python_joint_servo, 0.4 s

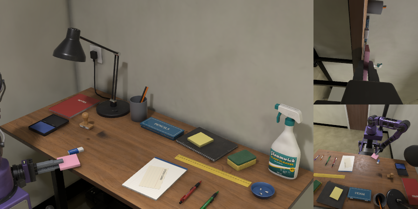R joints -55 75 6 130 -92 98 115, 342 102 11, 89 -46 0, 0 0 100, 9. Torso joints 43. Camera -397 -1036 912, 67 59 -45, 65 -76 -2
arm.servo_j([-0.962, 1.316, 0.108, 2.275, -1.614, 1.710, 2.008])
arm.gripper.move(0.009)
torso.move(0.043)

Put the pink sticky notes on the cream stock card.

arm.servo_j([-0.824, 1.052, 0.096, 2.450, -1.694, 1.561, 1.916])
arm.gripper.move(0.006)
